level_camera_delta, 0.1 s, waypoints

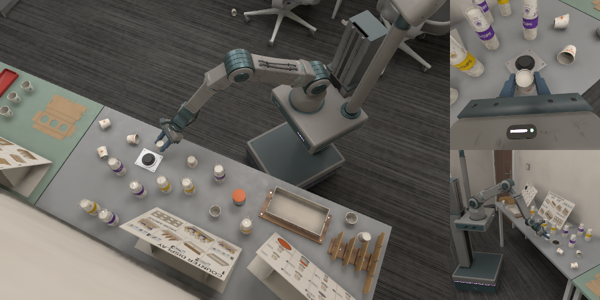R -356 1367 636, -65 63 -42, -54 1 84, 38. Base. Camera 1443, -4 91 41, 100 4 0

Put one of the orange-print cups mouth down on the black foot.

R454503470500500499499 B501500500
